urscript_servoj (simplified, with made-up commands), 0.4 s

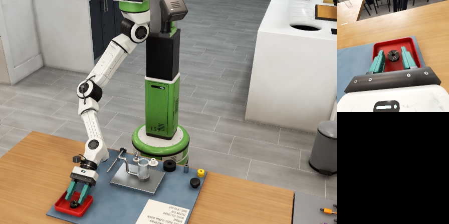R joints 37 49 -102 66 -16 -38 -90, 1035 36 38, 86 0 -51, 0 -100 0, 46. Torso joints 560. Base. Camera 1951 704 1078, -82 -27 -51, -32 95 2
servoj([0.6436, 0.8525, -1.7726, 1.1571, -0.2806, -0.6548, -1.5793])
rq_move(131)
set_torso([0.560])
set_base([0.000, 0.000, 0.0000])

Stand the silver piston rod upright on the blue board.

servoj([0.7584, 1.0372, -1.8741, 1.6199, 0.2960, -1.0344, -1.8477])
set_base([0.000, 0.000, 0.0001])
